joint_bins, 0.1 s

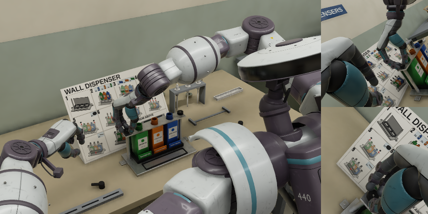R joints 139 9 -96 112 65 -74 83, 603 253 958, 0 0 -100, 90 43 0, 11, tips 17 44 152, 36 75 155, 8 75 154. L joints 120 116 -86 125 154 -38 -69, 504 451 1014, 42 -41 -81, -58 57 -58, 4, tips 21 -41 153, 24 -76 155, 8 -54 93. Torso joints 315. Base. Camera -383 575 1671, 77 -36 -52, -43 -90 -2

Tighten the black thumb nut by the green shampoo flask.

129 124 128 126 130 117 142 0 129 129 128 128 127 127 128 127 127 128 128 128 128 128 128 128 9 128 128 128 128 128 128 128 128 128 128 128 128 128
